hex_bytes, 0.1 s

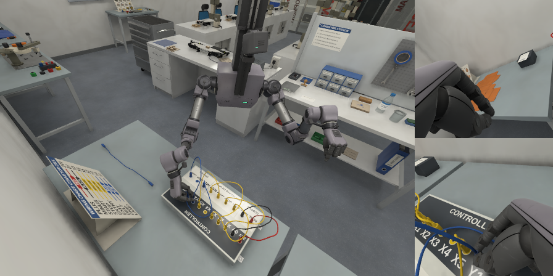R -24 850 464, 73 68 -9, -31 21 -93, 0, tips 15 37 124, 21 52 126, 5 45 63, -12 42 56, -28 40 52. L 597 623 562, -1 91 -42, 2 42 91, 0, tips 12 -42 123, 21 -50 125, 5 -43 68, -11 -41 61, -27 -39 55. Base. Camera 936, 4 68 73, 100 -6 0

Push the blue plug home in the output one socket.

800800800800800800FEB800800800800800800800800800800800800800800800800800800800800800FFF800800800800800800800800800800800800800800800800800800
